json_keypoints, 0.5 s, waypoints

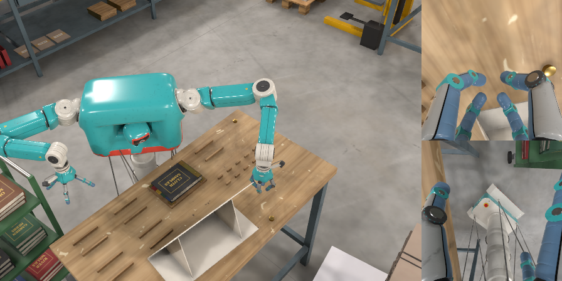R 299 -275 92, 2 0 -100, -100 4 -2, 126, tips 0 -73 123, 95 0 110, 0 72 124, -96 0 109. L 385 529 80, 0 -1 -100, 46 89 -1, 30, tips 0 24 122, 19 0 122, 0 -19 122, -19 0 122. Base. Camera 1495 271 1494, -71 4 -71, 9 99 -4
{"right": {"points": [297.4, -274.7, 211.8, 372.4, -278.3, 93.1, 226.5, -271.7, 90.6], "thumb": [0.0, -72.5, 123.4], "index": [95.2, 0.0, 109.6], "middle": [0.0, 72.3, 123.6], "ring": [-96.0, 0.0, 108.6]}, "left": {"points": [385.4, 530.4, 200.1, 396.4, 551.0, 79.8, 373.3, 506.9, 80.5], "thumb": [0.0, 24.0, 122.3], "index": [19.0, 0.0, 121.9], "middle": [0.0, -19.2, 122.0], "ring": [-19.1, 0.0, 122.0]}, "base": [0.0, 0.0, 0.000]}

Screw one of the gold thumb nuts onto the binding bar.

{"right": {"points": [297.5, -274.8, 211.9, 372.4, -278.3, 93.2, 226.5, -271.8, 90.7], "thumb": [0.0, -72.3, 123.4], "index": [96.4, 0.0, 108.1], "middle": [0.0, 71.6, 123.7], "ring": [-95.4, 0.0, 109.2]}, "left": {"points": [486.7, 560.1, 191.9, 482.8, 585.7, 71.8, 489.9, 533.5, 72.0], "thumb": [0.0, 23.0, 123.3], "index": [23.0, 0.0, 122.9], "middle": [0.0, -23.2, 123.0], "ring": [-23.1, 0.0, 123.0]}}
